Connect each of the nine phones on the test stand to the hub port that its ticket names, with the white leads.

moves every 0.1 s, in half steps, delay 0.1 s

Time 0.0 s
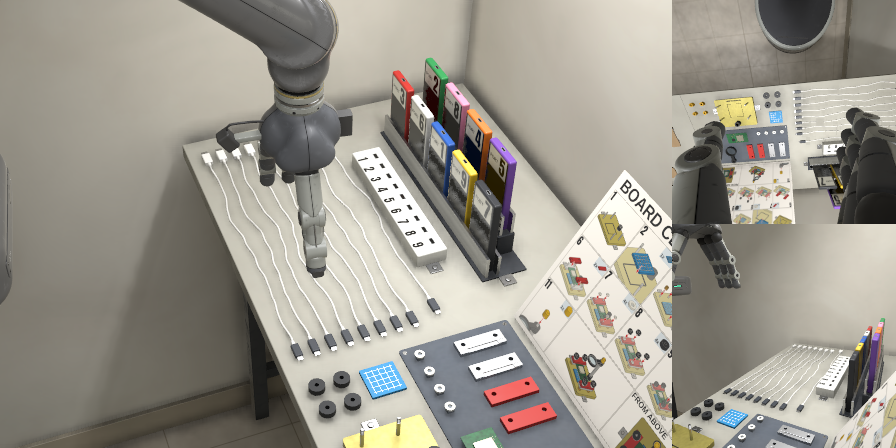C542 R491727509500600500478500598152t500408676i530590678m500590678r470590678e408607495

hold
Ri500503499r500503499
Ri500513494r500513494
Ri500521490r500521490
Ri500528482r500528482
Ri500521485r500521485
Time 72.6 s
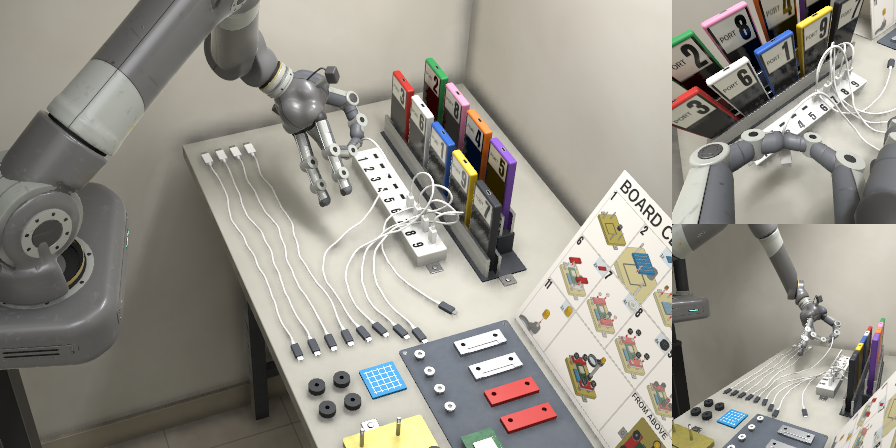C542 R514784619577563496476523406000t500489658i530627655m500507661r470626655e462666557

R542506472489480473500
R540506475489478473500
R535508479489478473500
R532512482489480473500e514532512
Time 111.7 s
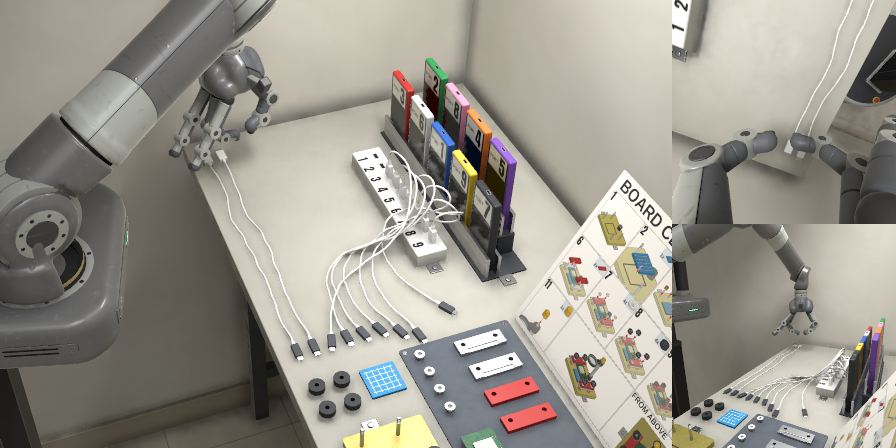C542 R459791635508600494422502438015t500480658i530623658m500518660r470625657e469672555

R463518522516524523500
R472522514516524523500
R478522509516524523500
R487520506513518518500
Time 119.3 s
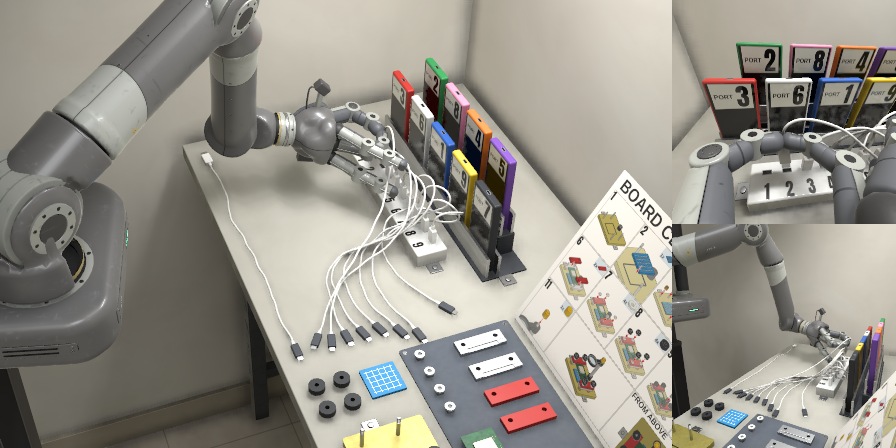C542 R525788631595520522523501403000t500488657i530626656m500507660r470626656e460686571

hold
hold
hold
hold
R499512499500498500500
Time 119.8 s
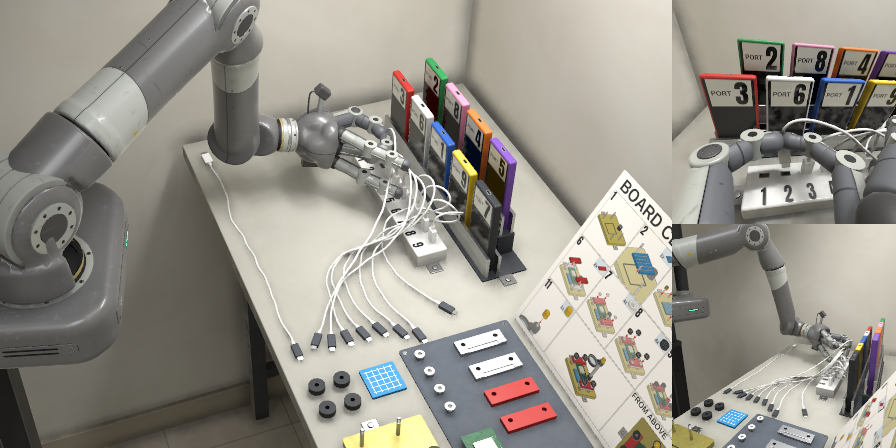C542 R526790631596517522523498403000t500488657i530626656m500507660r470626656e460689572

R497524497
R499522499
R501512499
R501508499
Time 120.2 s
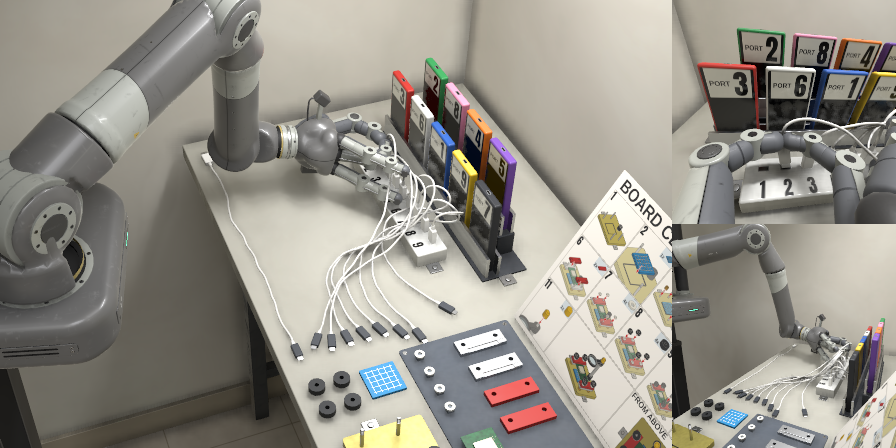C542 R526793631596517523524498403000t500488657i530626656m500507660r470626656e460692573

R501508499
R500510497
R499512496
R495516491
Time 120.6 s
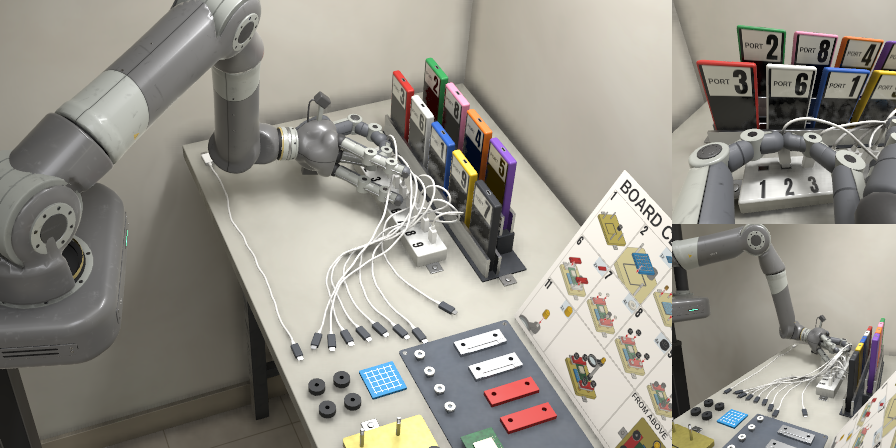C542 R526794631596517523524498403000t500488657i530626656m500507661r470626656e460692574

R491520487
R488526484
R488530481
R491528484
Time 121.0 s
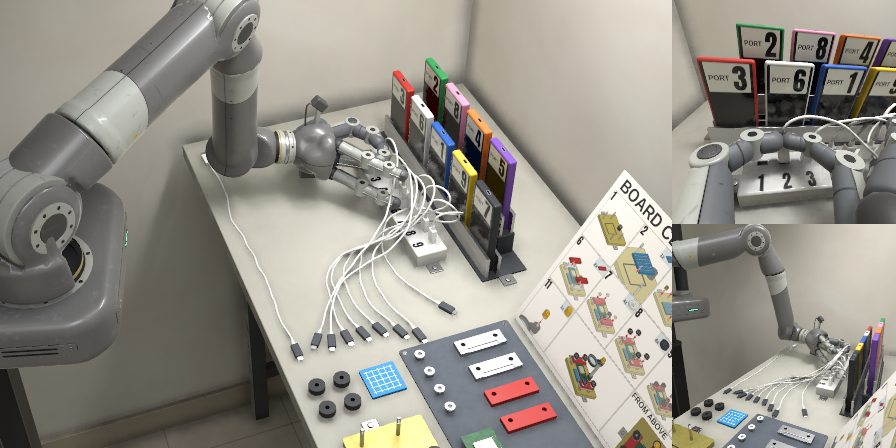C542 R525795630596517523524498403000t500487658i530626656m500507661r470626656e460693574

R492530488
R493530493
hold
hold
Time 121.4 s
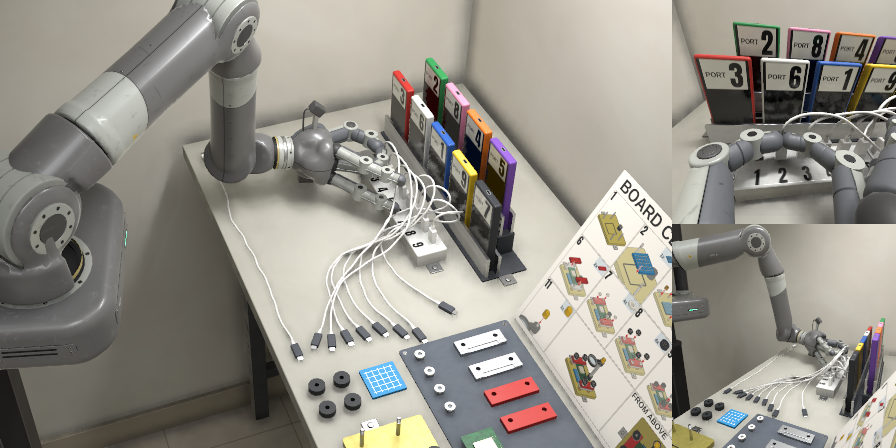C542 R524796629596515523524499403000t500487659i530626656m500507661r470626656e460694574

R497514497t500495499i500499501m500510499r500499501
R500500500t500491500m500514499
R500498500t500490500m500516499
Rt500491500m500509500
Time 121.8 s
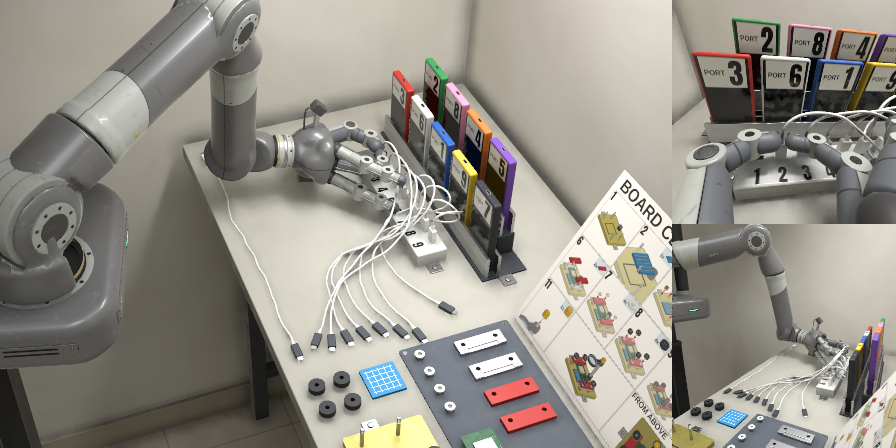C542 R524796629596518523524498403009t500483658i530625656m500515659r470625657e460693574

R497496500t500498500m500501501
R496498501t500501500
hold
R499500499t500502500m500498500
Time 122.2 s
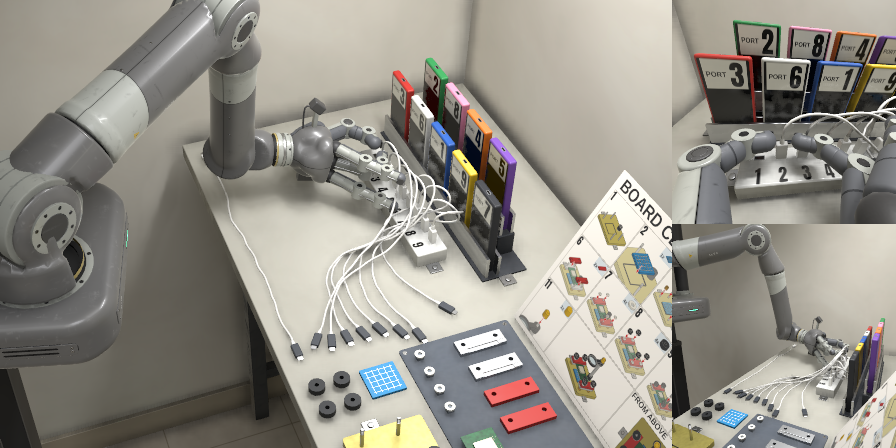C542 R524795629596518523524498403017t500478658i530625657m500519660r470625657e460692574

hold
hold
R476494495
R454488488501502504500e490482501
R451488490506510513500
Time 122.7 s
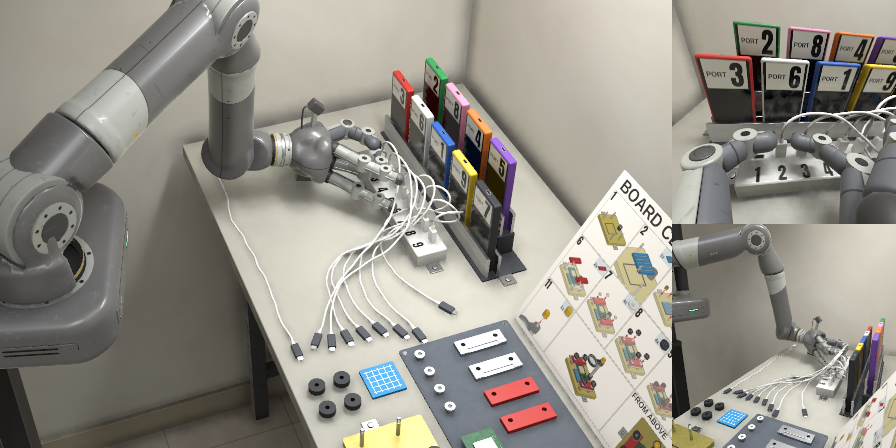C542 R522795628596518523524498403015t500480658i530625657m500518660r470625657e459691574

R465488494511516525500
R469490498511518530500
R466488498511518530500
R463488501511520530500
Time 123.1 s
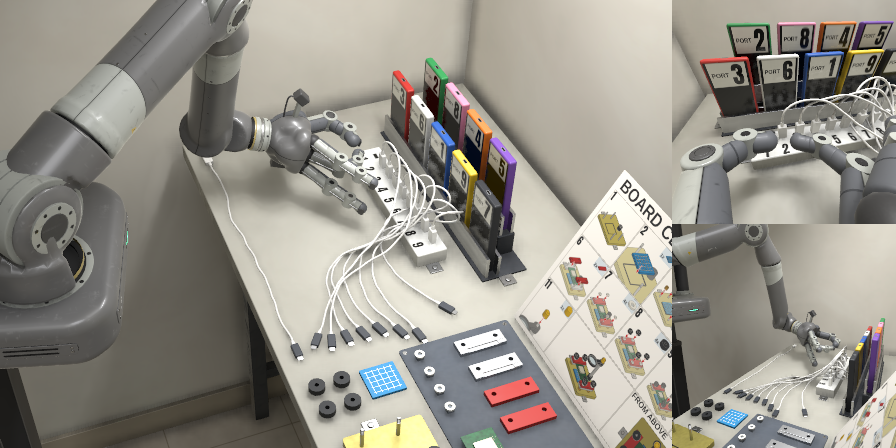C542 R512793627594531516514508401015t500480658i530625657m500518660r470625657e458683571

R463488501511520530500
R462490502513518532500
R460490504513518532500
R460488504511518530500e511474474
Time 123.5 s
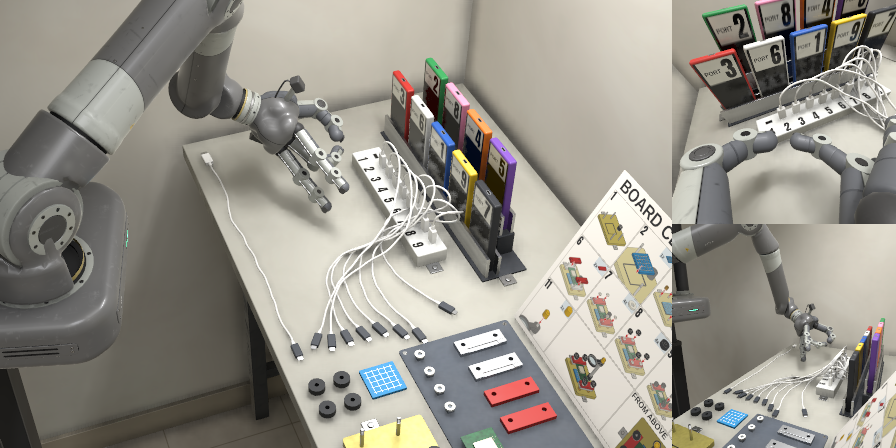C542 R503791627585551506496518402015t500480658i530625657m500518660r470625657e458674567

R459490505511518530500
R459490505510520532500
R456490505510520532500
R454490506510518529500
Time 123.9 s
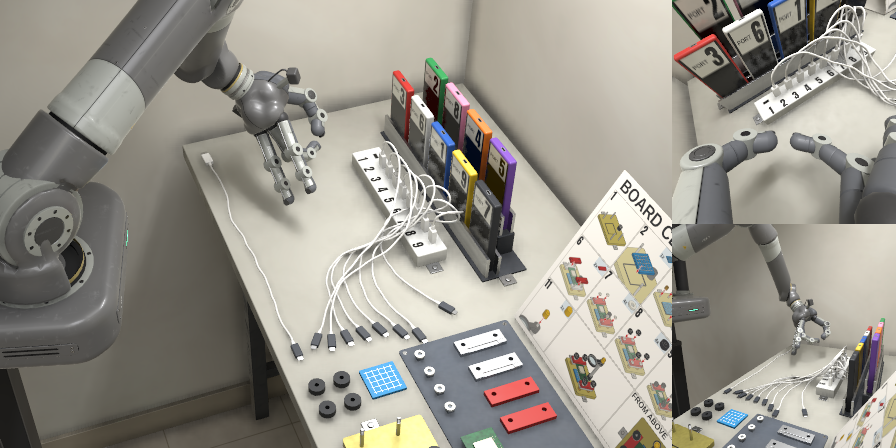C542 R494789627572570500477524406014t500480658i530625657m500518660r470625657e460669561

R453492505510520529500
R450494507510520532500e517496480
R451494509510520532500
R451498509508520530500
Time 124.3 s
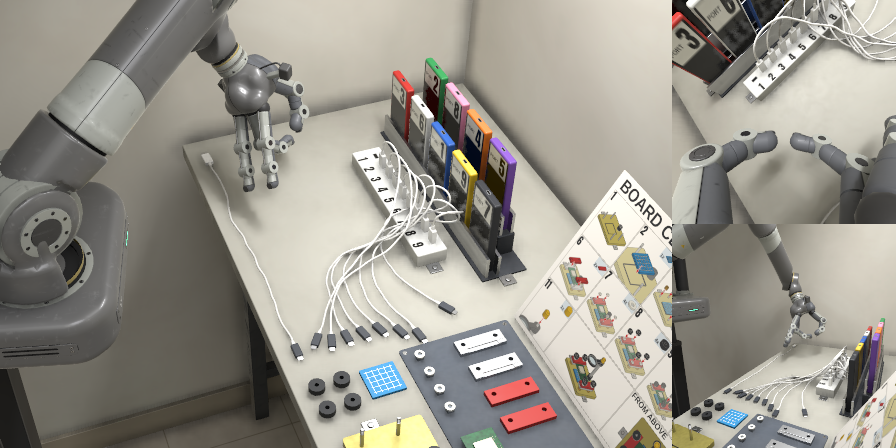C542 R482787629554584497458524412014t500480658i530625657m500518660r470625657e462666557

R449498509510520529500
R444500510510520529500
R447502510508522530500
R446508511508522530500
